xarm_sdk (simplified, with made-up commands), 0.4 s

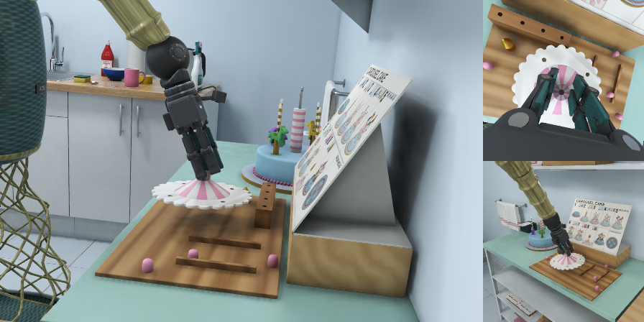R 746 -430 973, 41 -8 -91, -5 -100 6, 29. Base. Camera 851 -1409 1244, -4 97 -25, 100 6 8
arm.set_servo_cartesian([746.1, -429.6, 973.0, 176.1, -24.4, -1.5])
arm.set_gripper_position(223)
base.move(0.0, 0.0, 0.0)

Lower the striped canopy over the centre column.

arm.set_servo_cartesian([781.0, -360.8, 1020.9, 176.5, -24.3, -1.2])
arm.set_gripper_position(3)
